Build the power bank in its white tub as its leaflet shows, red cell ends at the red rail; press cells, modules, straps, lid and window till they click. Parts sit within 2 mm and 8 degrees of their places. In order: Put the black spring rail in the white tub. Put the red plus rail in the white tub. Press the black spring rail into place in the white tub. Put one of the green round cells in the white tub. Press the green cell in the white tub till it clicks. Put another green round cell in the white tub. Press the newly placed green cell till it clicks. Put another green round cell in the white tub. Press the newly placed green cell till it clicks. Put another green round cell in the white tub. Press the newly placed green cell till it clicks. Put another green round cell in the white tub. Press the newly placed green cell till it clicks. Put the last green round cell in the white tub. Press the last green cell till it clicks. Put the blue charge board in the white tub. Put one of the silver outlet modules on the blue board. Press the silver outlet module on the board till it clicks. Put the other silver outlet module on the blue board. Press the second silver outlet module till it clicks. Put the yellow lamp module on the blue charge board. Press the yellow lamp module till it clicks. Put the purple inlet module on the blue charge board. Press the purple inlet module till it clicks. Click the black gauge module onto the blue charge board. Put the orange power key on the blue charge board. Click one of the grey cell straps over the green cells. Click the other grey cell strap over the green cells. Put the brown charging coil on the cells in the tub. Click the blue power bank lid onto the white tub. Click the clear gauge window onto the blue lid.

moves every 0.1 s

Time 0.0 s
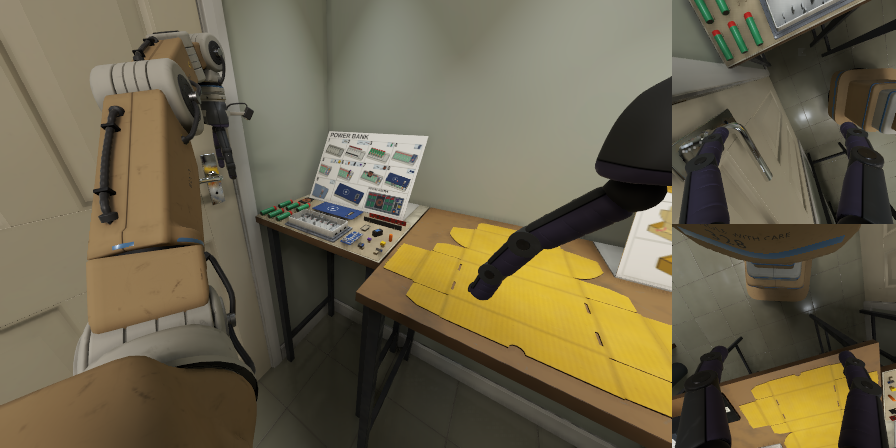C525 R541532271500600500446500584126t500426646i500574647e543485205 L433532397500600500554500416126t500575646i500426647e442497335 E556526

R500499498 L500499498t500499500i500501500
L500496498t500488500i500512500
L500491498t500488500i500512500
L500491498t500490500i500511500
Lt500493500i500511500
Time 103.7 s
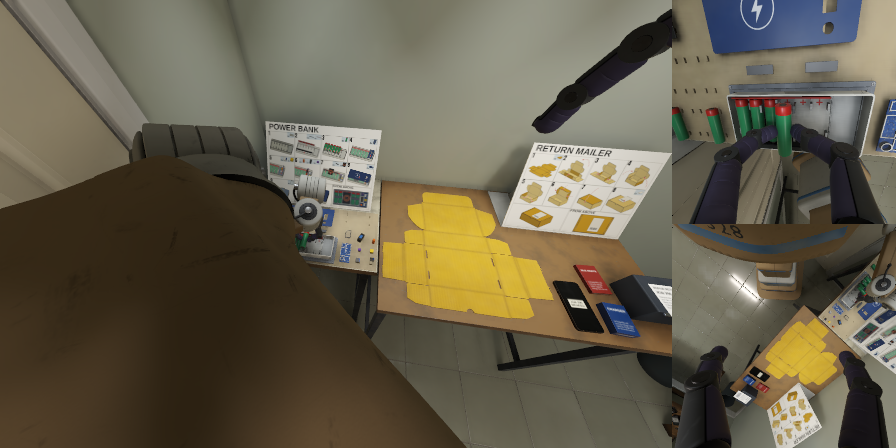C552 R552523277500600500451500587126t500426646i500574647e545477210 L476659357482598503597519484013t500515646i500486646e441604314 E560552

L499503499
L500505499499501500500
L500506499
L500506498
L499505498t500494498i500509497
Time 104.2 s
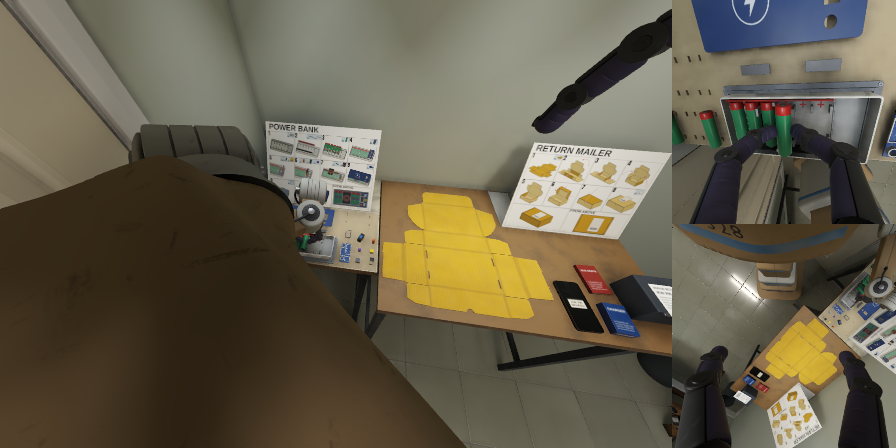C552 R552523277500600500451500587126t500426646i500574647e545477210 L476662357481598501597519483013t500515646i500486646e444605312 E560552

L499502499t500498499i500503499
Lt500501500i500499500
Lt500503500i500498500
Lt500502500
Li500498500
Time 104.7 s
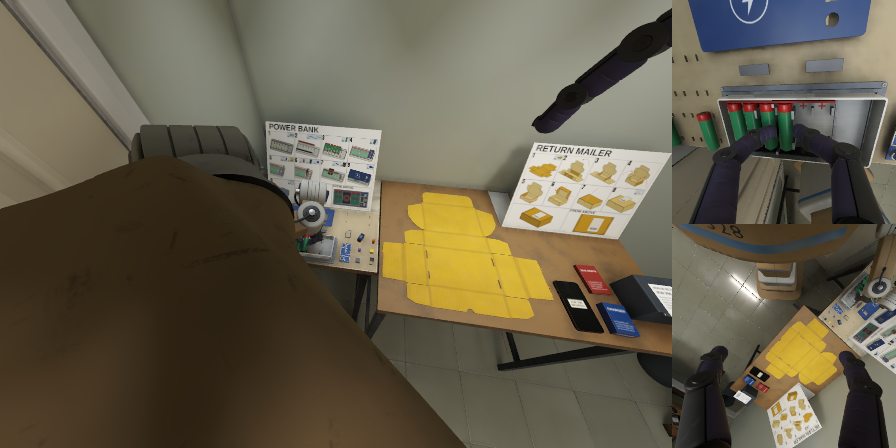C552 R552523277500600500451500587126t500426646i500574647e545477210 L476664357481598502597519483017t500518646i500484647e444605312 E560552

hold
hold
L500496499t500501500
L500493499
L500493498
L500493499
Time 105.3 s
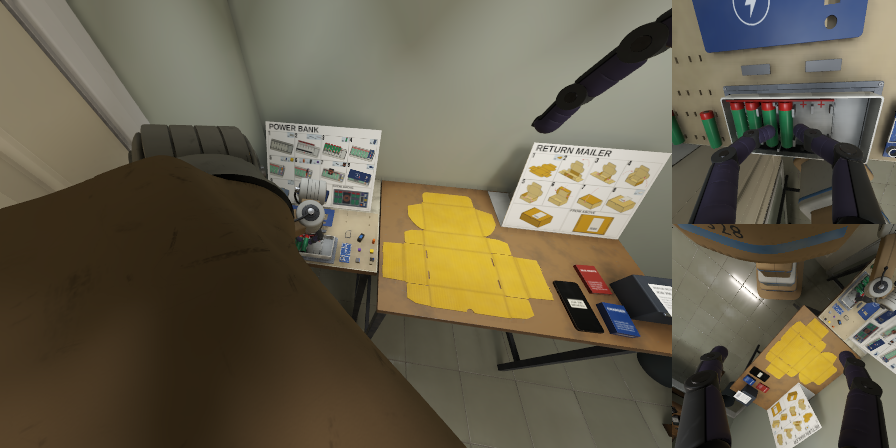C552 R552523277500600500451500587126t500426646i500574647e545477210 L476662357481598502597519483020t500519646i500482647e443605313 E560552

hold
hold
L500498498
Lt500495500i500505500
hold
Lt500495500i500505500
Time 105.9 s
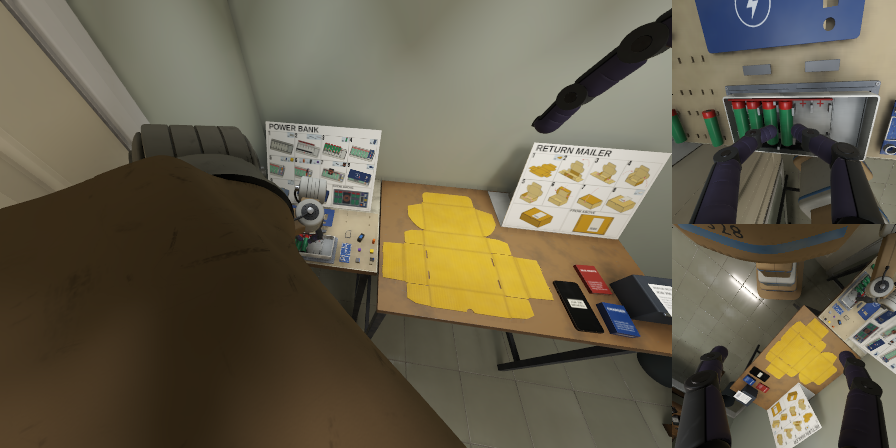C552 R552523277500600500451500587126t500426646i500574647e545477210 L476661357481598502597519483015t500516646i500484647e443604313 E560552

Lt500495500i500505500
Lt500495500i500505500
Lt500495500i500505500
Lt500495500i500505500
Lt500495500i500505500
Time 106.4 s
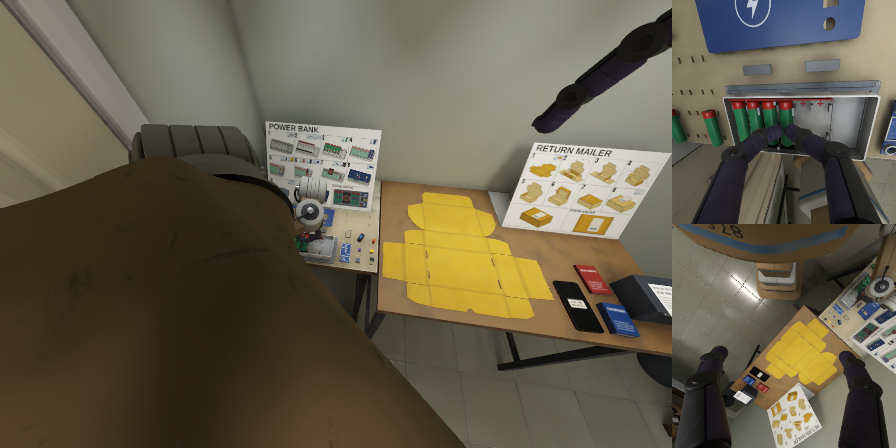C552 R552523277500600500451500587126t500426646i500574647e545477210 L476661357481598502597519483000t500508646i500492647e443604313 E560552

L499500499500499497500t500495498i500509496
L499504499500499491500t500486493i500522488
L498506498500500490500t500490496i500515493
L498507497t500497499i500506498
L500508498t500498499i500505499
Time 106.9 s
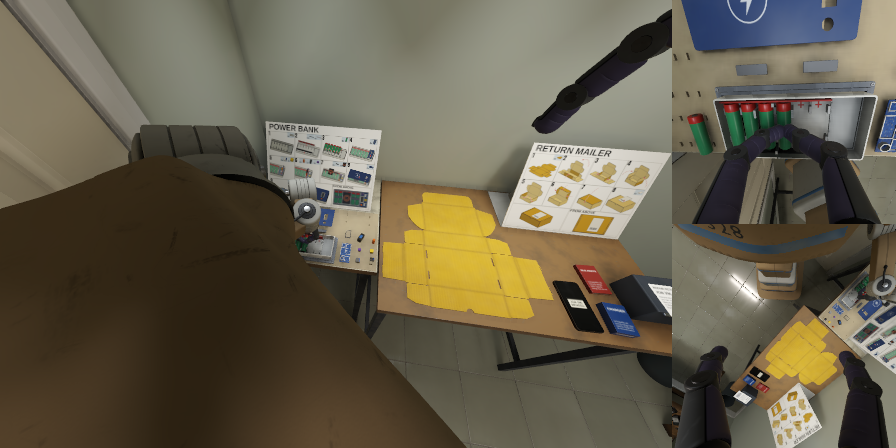C552 R552523277500600500451500587126t500426646i500574647e545477210 L476663357492600501598508484000t500506646i500494646e447608306 E560552

L500511498t500498498i500504498
L500511498t500489494i500517493
L500511498
Lt500493498i500511498
Lt500495498i500509499
Lt500494499
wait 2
L500508498t500496498i500507499
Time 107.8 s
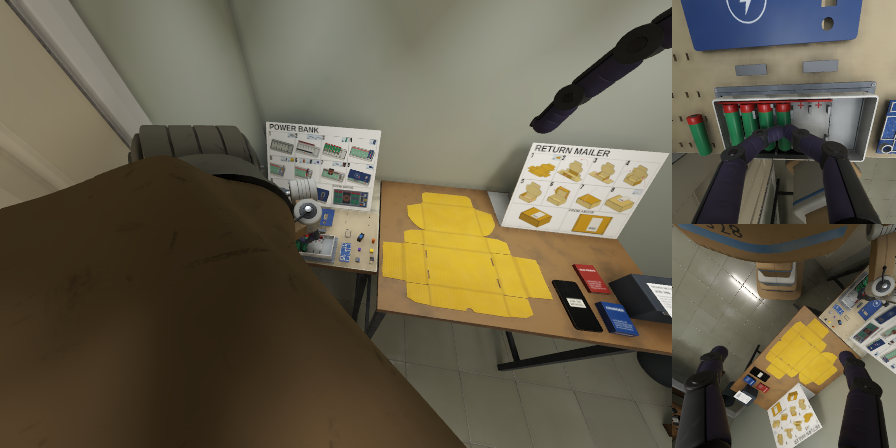C551 R552523277500600500451500587126t500426646i500574647e545478212 L476664358491600502598509483000t500506646i500493645e447608307 E560552

L499504498t500504500i500499501
L499497499t500513500i500489502
L497489498t500515500i500485502
L481483498500499498500t500511500
L462483498500499497500
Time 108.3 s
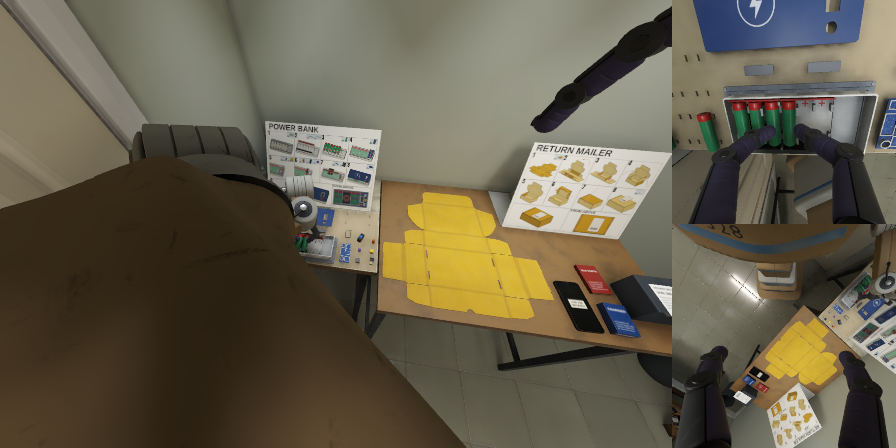C552 R552523277500600500451500587126t500426646i500574647e545477210 L472660357492600501598508484022t500520646i500482646e443606305 E560552

L452491498500499496500
L448499499500498496500
L452503500499498497500
L460503500
L473501499500500500500
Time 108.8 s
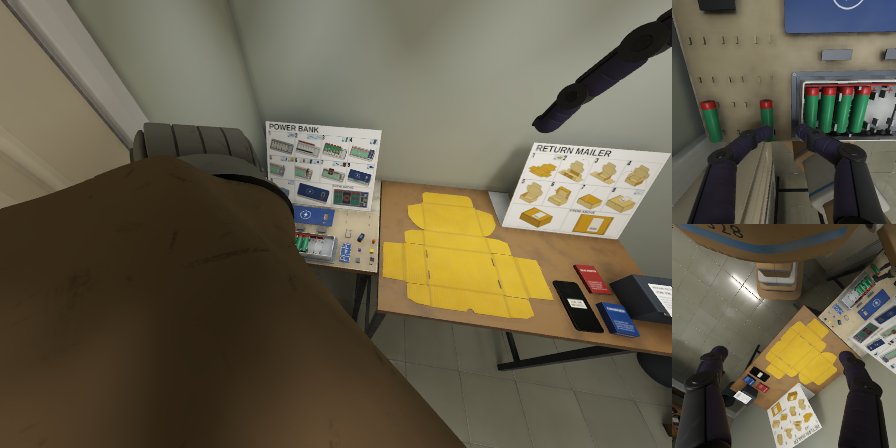C552 R552523277500600500451500587126t500426646i500574647e545477210 L447659358500600500599500486026t500522646i500479646e444608298 E560552

L483500499500499500500
L492499499
hold
hold
L500499499
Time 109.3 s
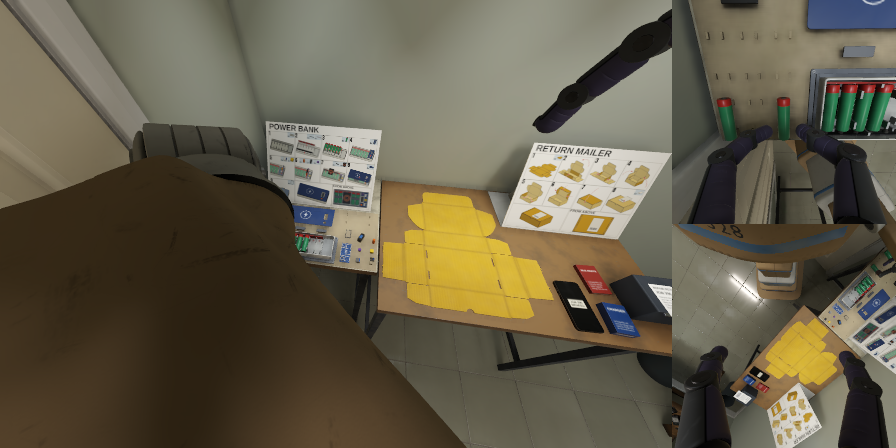C552 R552523277500600500451500587126t500426646i500574647e545477210 L443660358500600500599500487026t500522646i500479646e444608298 E560552

hold
hold
L500502498500501500500
L500506498500502500500
L500510498501502499500
L499513498501503500500
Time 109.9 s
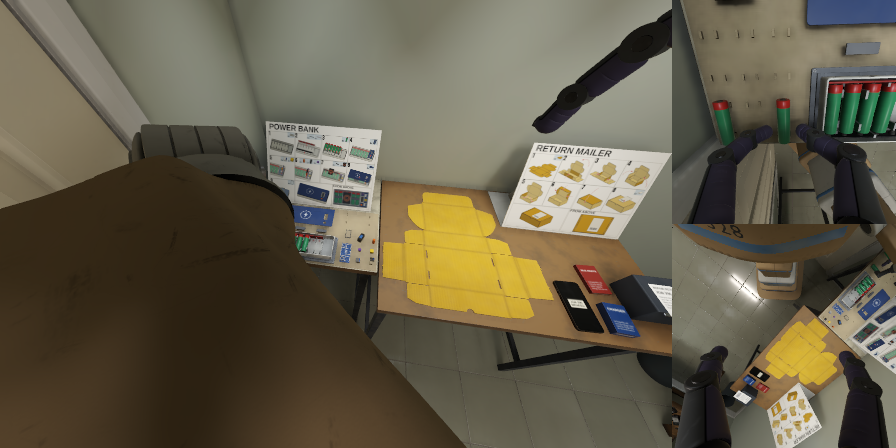C552 R552523277500600500451500587126t500426646i500574647e545477210 L443663358500600500599500485026t500522646i500479646e448609298 E560552

L499514499
L500512499
L500506499500500500500
L499501498
hold
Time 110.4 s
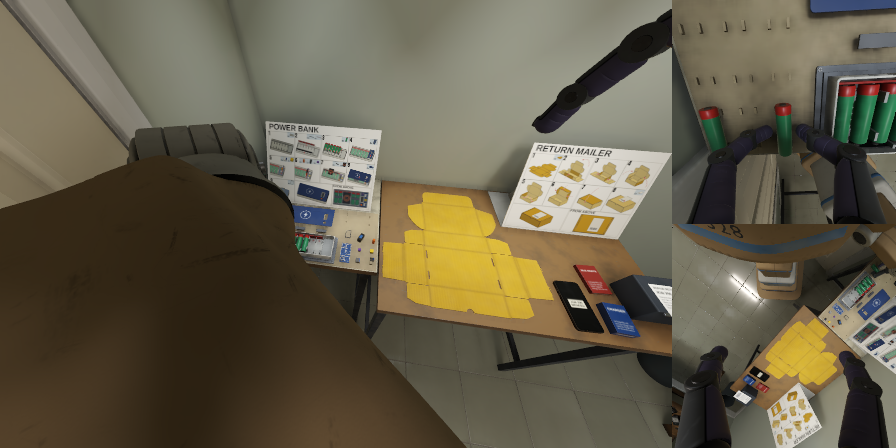C552 R552523277500600500451500587126t500426646i500574647e545477210 L443668358500600500599500483026t500522646i500479646e454610299 E560552

Lt500496500i500505500
L500498499
Lt500496500i500505500
Lt500496500i500505500
Lt500496500
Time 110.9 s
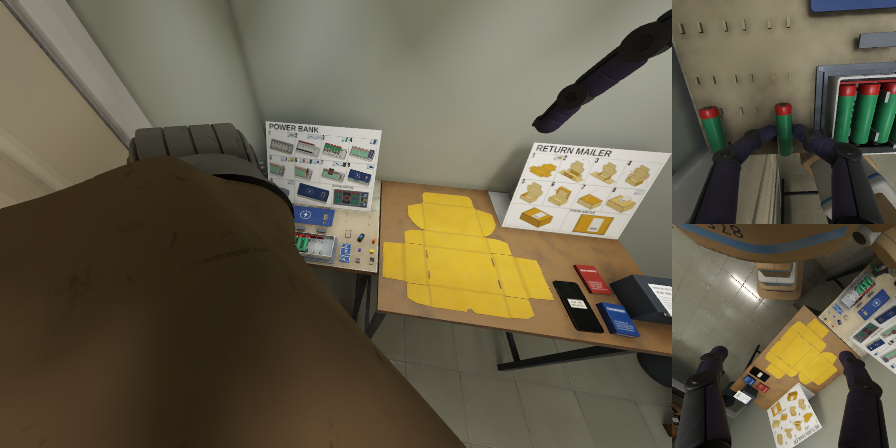C552 R552523277500600500451500587126t500426646i500574647e545477210 L443668358500600500599500483016t500517646i500484647e454610299 E560552

Lt500499500i500503499
Lt500496498i500508497
Lt500493497i500512495
Lt500492497
Lt500491497i500512495
hold
Lt500492497
hold
L500498499
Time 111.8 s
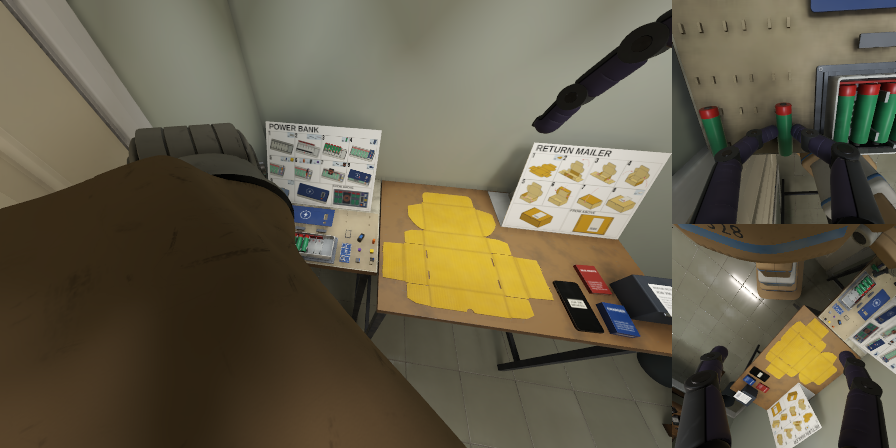C552 R552523277500600500451500587126t500426646i500574647e545477210 L443668358500600500599500483013t500516646i500486646e454610299 E560552

L500495499
L500489499
L499481499
L503476499
L522478498501500502500
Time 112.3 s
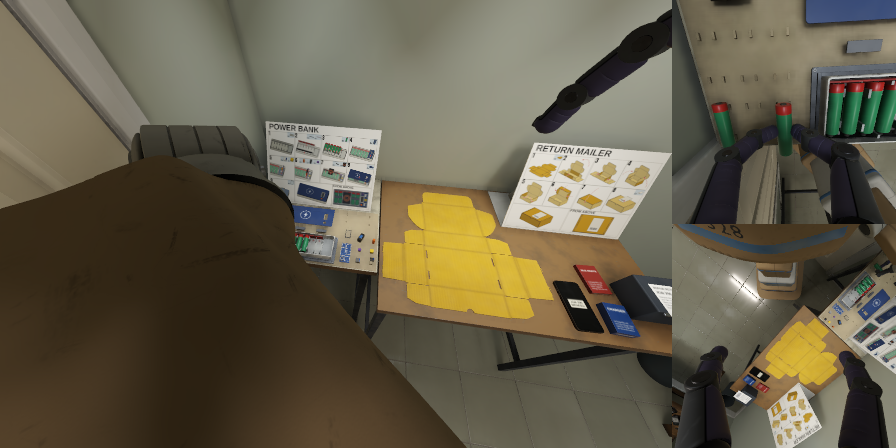C552 R552523277500600500451500587126t500426646i500574647e545477210 L443663358500600500599500483013t500516646i500486646e447609298 E560552

L543483498501500505500
L556492497501500507500
L561499497501499508500
L558502497501499507500
L549502497501500505500
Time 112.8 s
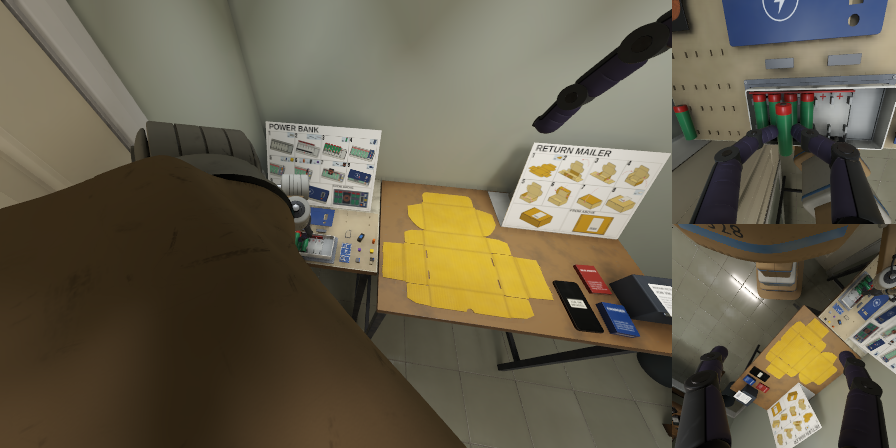C552 R552523277500600500451500587126t500426646i500574647e545477210 L471659357485599502598515484013t500516646i500486646e439604309 E560552

L533501498501500503500
L521499498501500502500
L511498499
hold
hold
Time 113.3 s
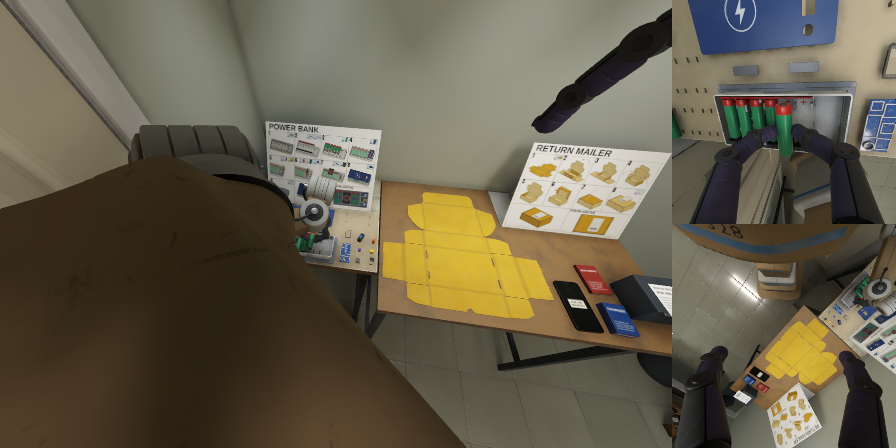C552 R552523277500600500451500587126t500426646i500574647e545477210 L481659356480598503597520484013t500516646i500486646e444604315 E560552

L499498499500500499500
hold
hold
L500499498
hold
hold
L500498499
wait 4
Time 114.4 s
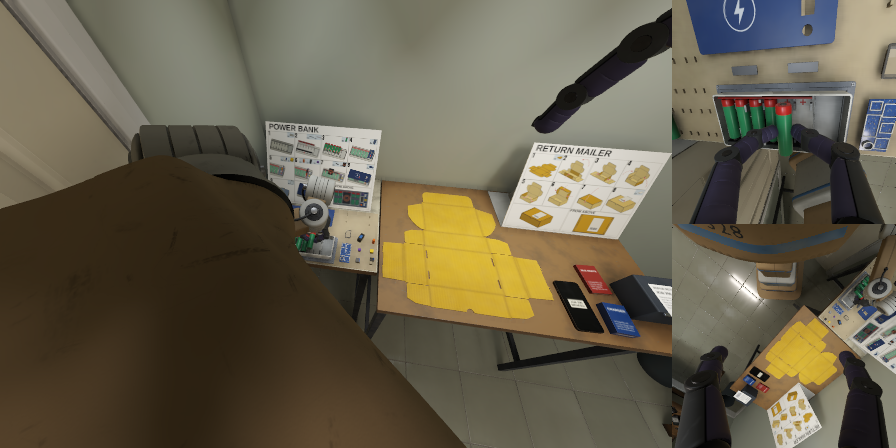C552 R552523277500600500451500587126t500426646i500574647e545477210 L481659356481598503597519484013t500516646i500486646e444605315 E560552

L499500499499501501500
L498502499498501501500
L499505499
L500506498
L500506498
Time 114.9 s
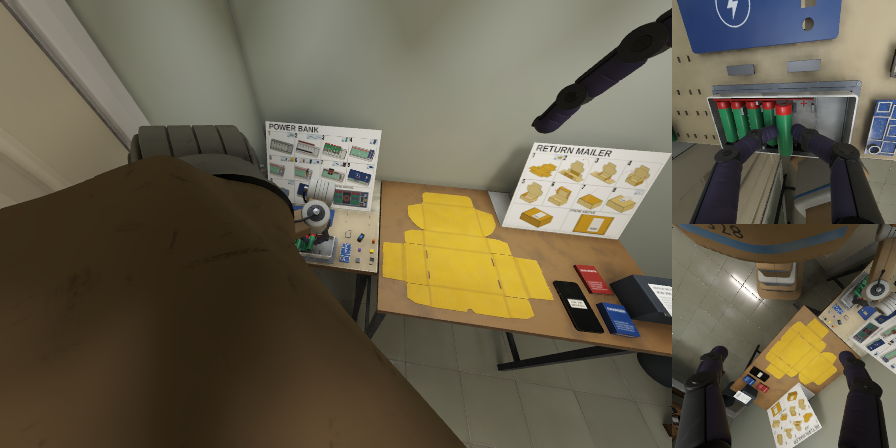C552 R552523277500600500451500587126t500426646i500574647e545477210 L481662356481598501597519483013t500516646i500486646e446606313 E560552

L499505499t500494498i500509497
Lt500498499i500503499
Lt500501500i500499500
Lt500502500i500498500
hold
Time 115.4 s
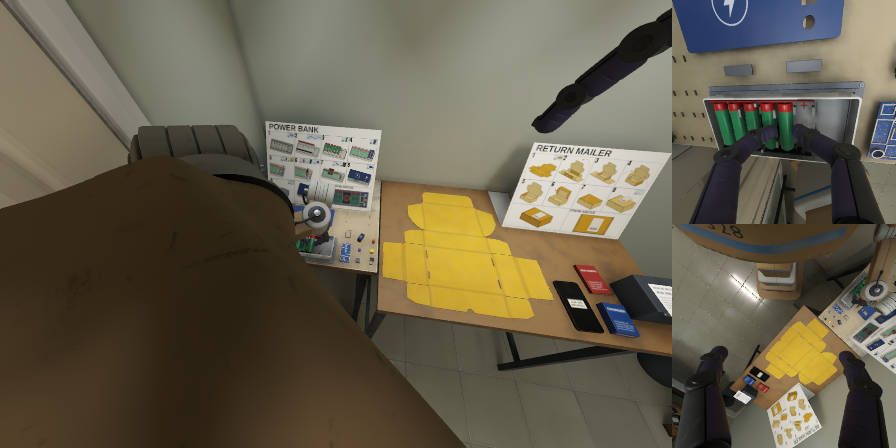C552 R552523277500600500451500587126t500426646i500574647e545477210 L481664356481598501597519483016t500517646i500485646e447606312 E560552

Li500498500
Li500498500
Li500498500
Lt500501500
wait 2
L500496498
L500494498
L500493499
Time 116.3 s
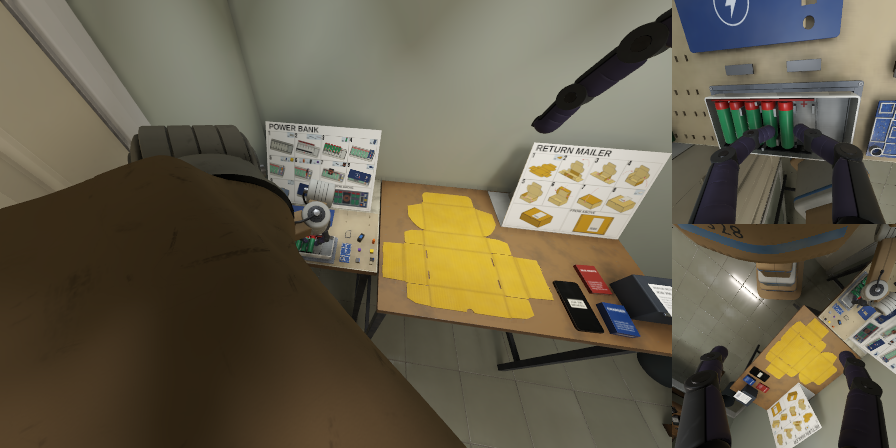C552 R552523277500600500451500587126t500426646i500574647e545477210 L481663356480598501597519483020t500519646i500482646e446606313 E560552

L500493499
L500495499
hold
hold
Lt500496500i500504500
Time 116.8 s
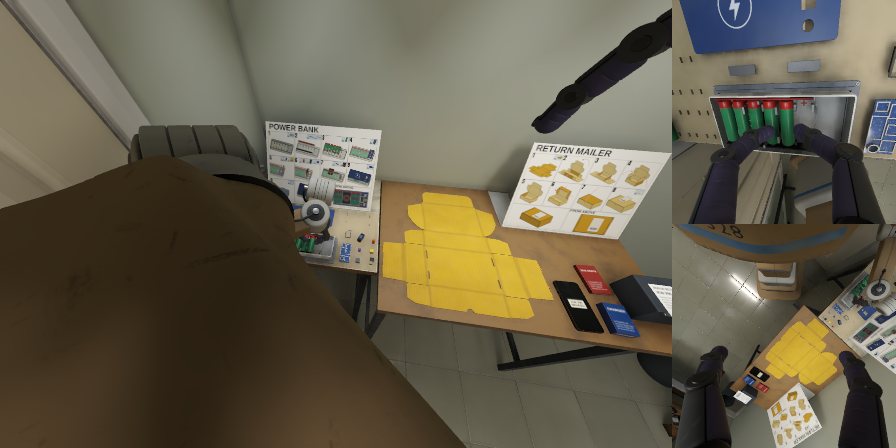C552 R552523277500600500451500587126t500426646i500574647e545477210 L481661356481598501597519483020t500519646i500482646e445605314 E560552

hold
Lt500496500i500504500
Lt500496500i500505500
Lt500496500
Lt500496500i500505500
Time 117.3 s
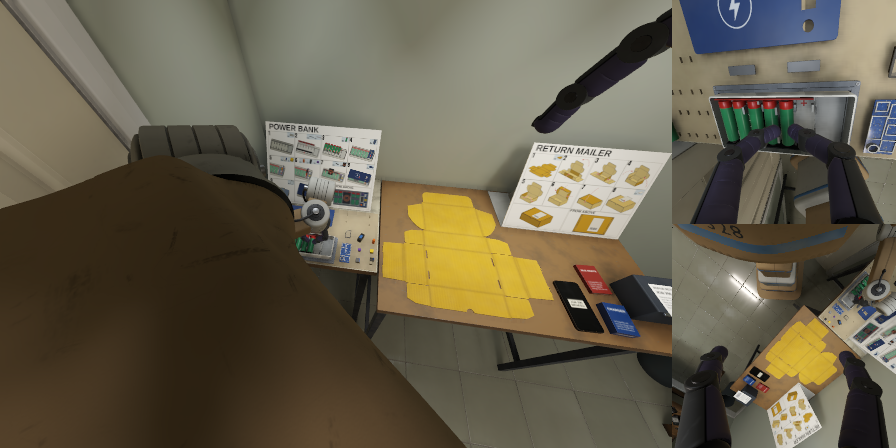C552 R552523277500600500451500587126t500426646i500574647e545477210 L481661356481598501597519483007t500512646i500488646e445605314 E560552

Lt500496500i500505500
Lt500496500i500505500
Lt500496500i500505500
Lt500499500i500501500
L500499499500500499500t500493497i500511495
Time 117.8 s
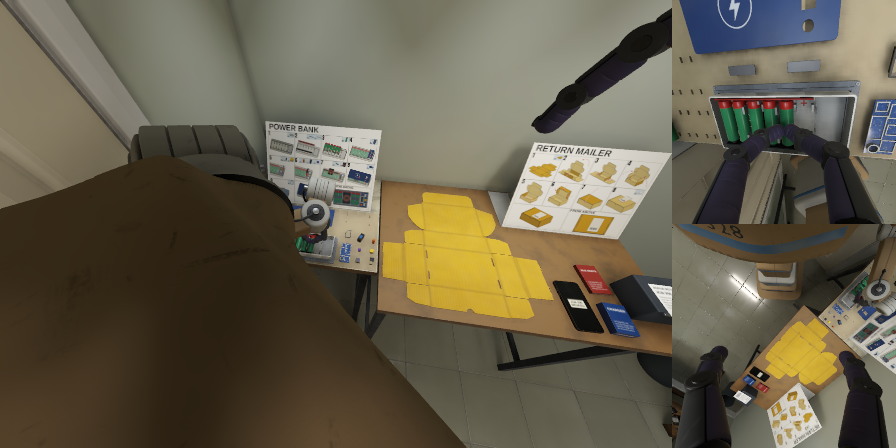C552 R552523277500600500451500587126t500426646i500574647e545477210 L481661356481598501597519483000t500508646i500493647e445605314 E560552

L500501499500500494500t500484492i500523487
L499505498500499489500t500482491i500526485
L498507498501499492500t500489495i500516492
L499507498t500497498i500506497
L500509498t500500499i500503499
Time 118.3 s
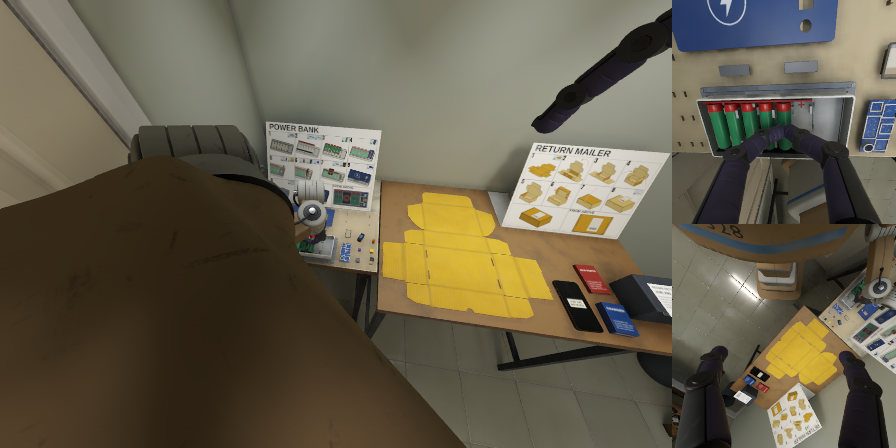C551 R552523277500600500451500587126t500426646i500574647e545477211 L481663357492600502598508484000t500506646i500495645e449608307 E560552

L500511499i500502500
L500511498t500490495i500515494
Lt500486493i500520492
L500510498499500500500t500490496i500514496
Lt500494498i500509499
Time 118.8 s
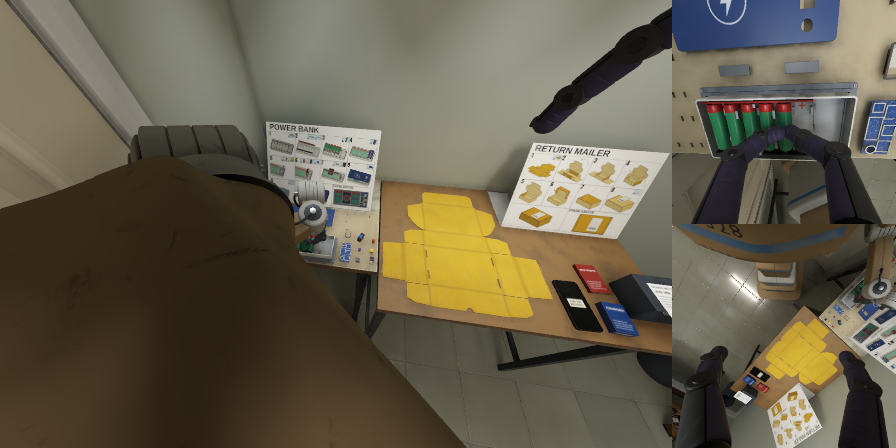C551 R552523277500600500451500587126t500426646i500574647e545478212 L481664357491600502598509484000t500507645i500495643e449609307 E560552

Lt500495499i500507500
hold
L501509498
L500507498t500505501i500497503
L500504498t500520502i500477504
L500496498t500532501i500465503
L497487499500501500500t500527500i500461504
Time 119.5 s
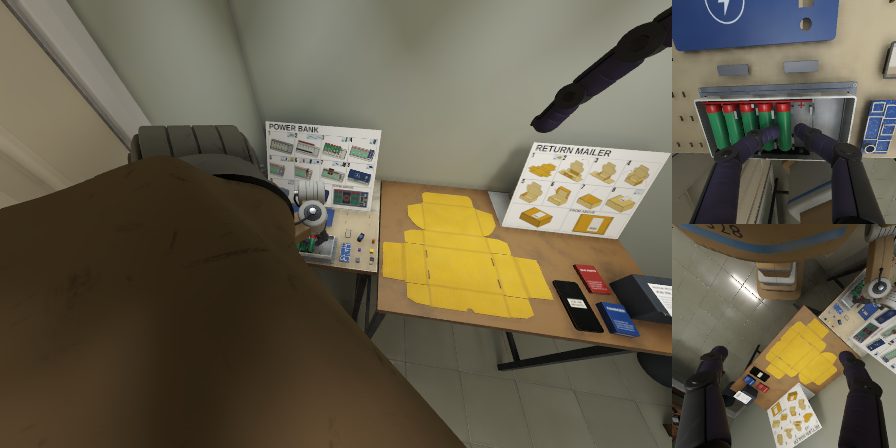C552 R552523277500600500451500587126t500426646i500574647e545478211 L481664356491600501598509484016t500520647i500487645e448608307 E560552

L483482500500508500500t500517499i500473500
L468483500499517501500i500489499
L464489500497525502500i500498500
L466495501497529503500
L464499502497533503500t500501500
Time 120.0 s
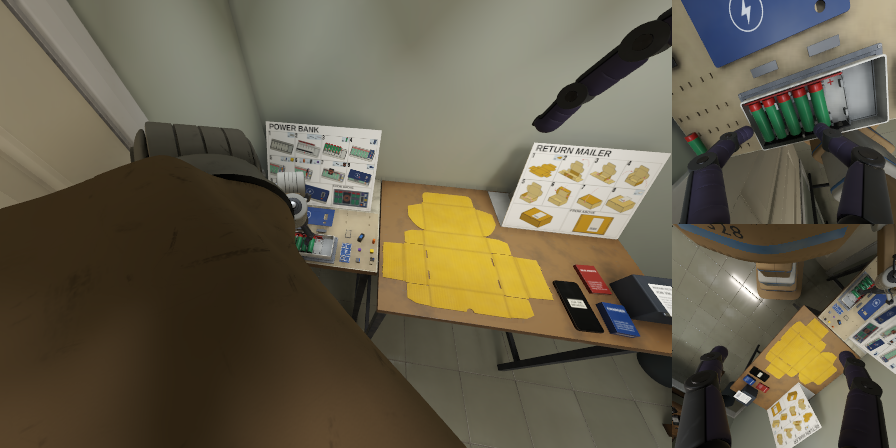C552 R552523277500600500451500587126t500426646i500574647e545477210 L468657357490599501589509456070t500543646i500456646e441606303 E560552

L461500502497535503500
L456501502496536504500
L453502502496537504500
L453502502495537504500
L454501502495536505500
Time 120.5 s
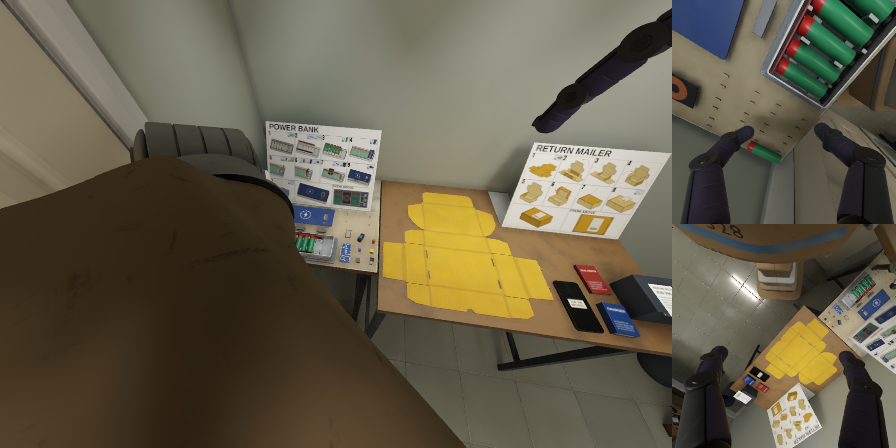C552 R552523277500600500451500587126t500426646i500574647e545477210 L445658359486599502541508409070t500544646i500457647e444608294 E560552

L455501502495535504500
L459501502496532504500
L469501502497524503500
L482500501498514502500
L492499501499507502500
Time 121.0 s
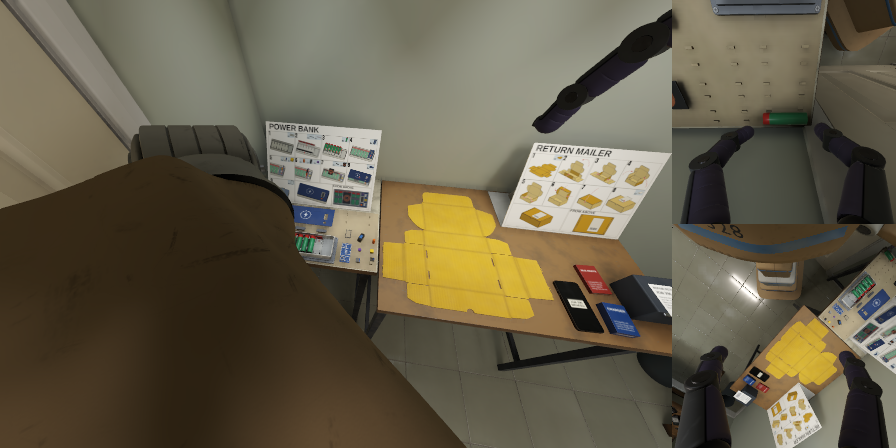C552 R552523277500600500451500587126t500426646i500574647e545477210 L423660361482598503485500401070t500544646i500457647e449609295 E560552

hold
hold
hold
hold
L499501498
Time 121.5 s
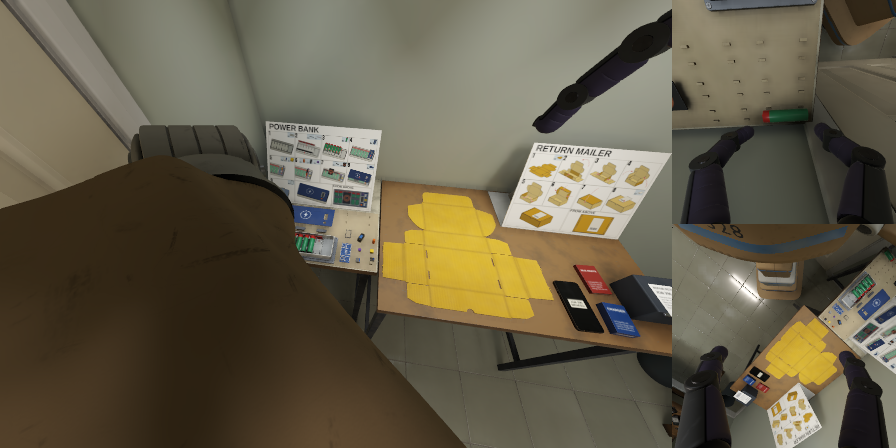C552 R552523277500600500451500587126t500426646i500574647e545477210 L423660361481598503483500401070t500544646i500457647e449609296 E560552

L499505498
L499509498
L499511498500499500500
L499512499
L500511499
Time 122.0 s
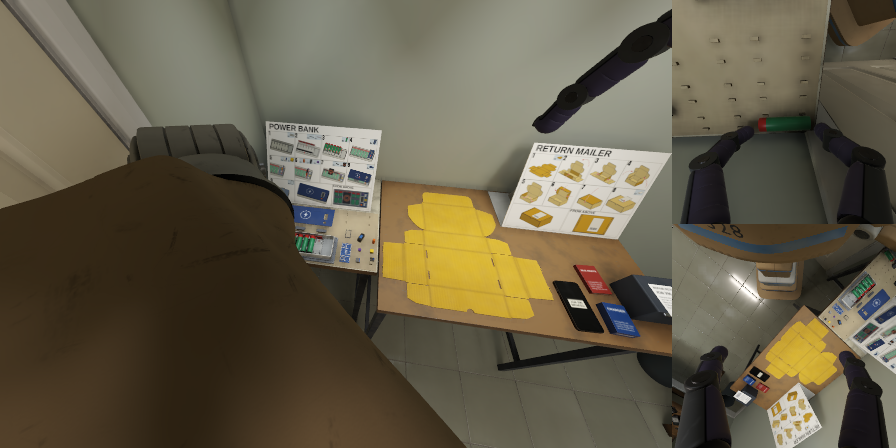C552 R552523277500600500451500587126t500426646i500574647e545477210 L422666361481598503484500401070t500544646i500457647e452610296 E560552

L500506498
L500501498
hold
Lt500495500i500505500
hold
Lt500495500i500505500
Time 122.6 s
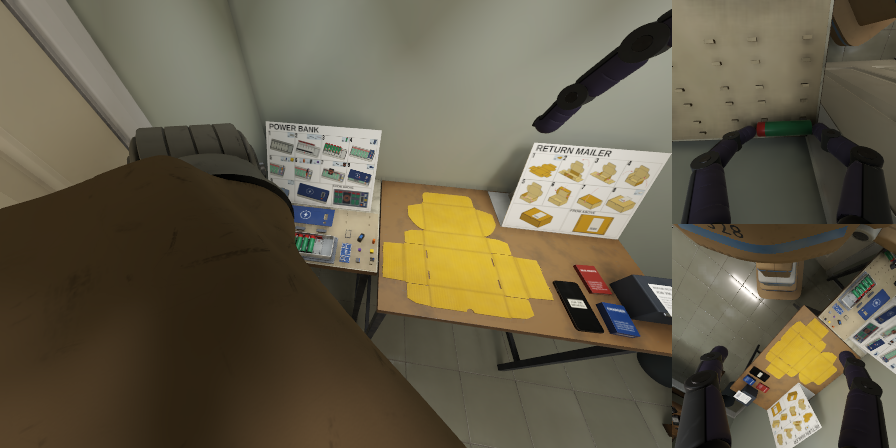C552 R552523277500600500451500587126t500426646i500574647e545477210 L422667361481598503484500401064t500540646i500460647e453610296 E560552

Lt500499500i500505500
Lt500498499i500504499
Lt500494499i500509499
Lt500490499i500513498
Lt500490499i500513498
Lt500489499i500514498
hold
Li500515498
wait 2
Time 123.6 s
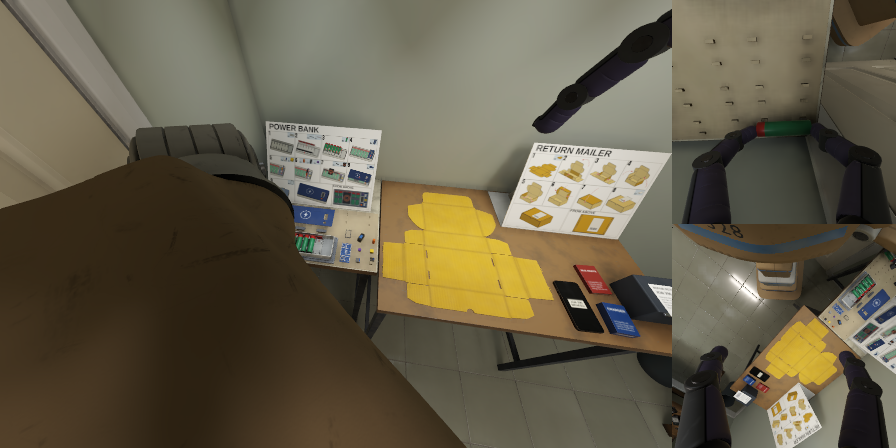C552 R552523277500600500451500587126t500426646i500574647e545477210 L422667361481598503484500401060t500538646i500462647e453610296 E560552

L500495499
L500490499
L499482499
L502476499
L520477498500500499500
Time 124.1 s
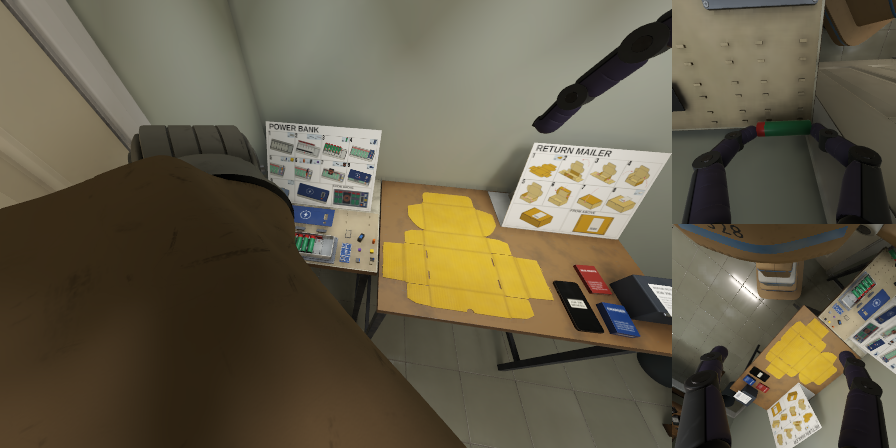C552 R552523277500600500451500587126t500426646i500574647e545477210 L424660361481598503484500401060t500538646i500462647e449609295 E560552

L541482496500500497500e488496495
L554490494499500495500e494498497
L559497494499500493500
L561500494499500493500
L561501494499500493500
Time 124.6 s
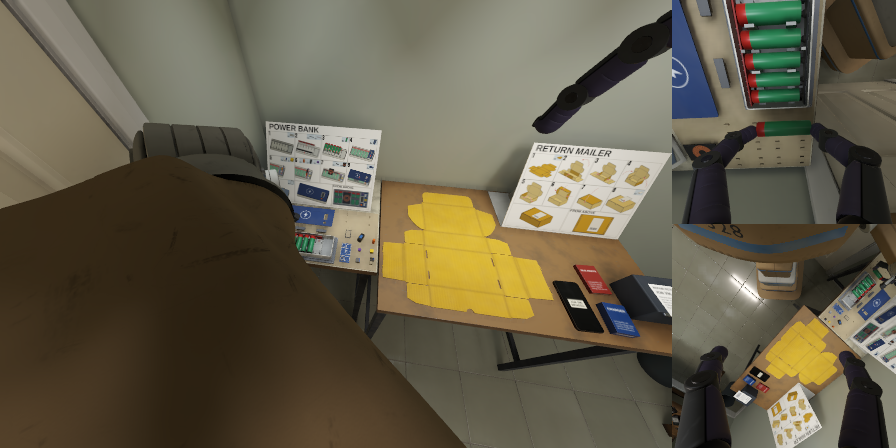C552 R552523277500600500451500587126t500426646i500574647e545477210 L455657358490599502484500401060t500538646i500462647e447609293 E560552

L561502494499500493500
L559502495499500494500
L554501496499500495500
L546500496500500495500
L533499497500500496500
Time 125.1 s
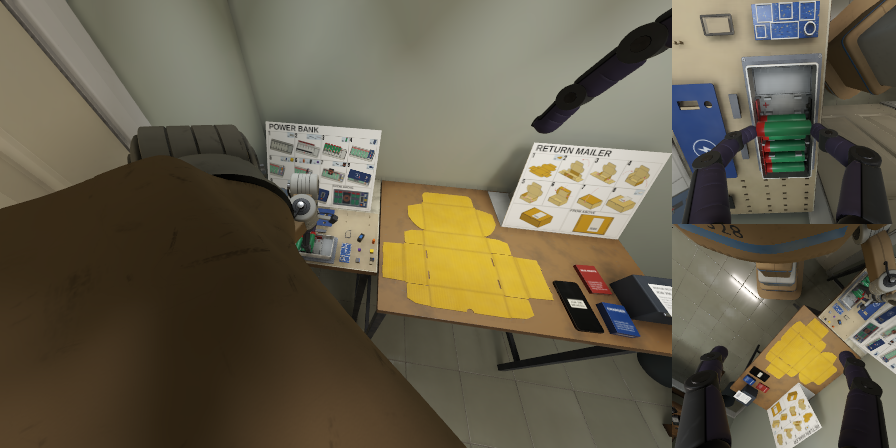C552 R552523277500600500451500587126t500426646i500574647e545477210 L481658356497600500484500401060t500538646i500462647e454610297 E560552

L520499498500500497500
L510499498
hold
L500498499500500499500
hold
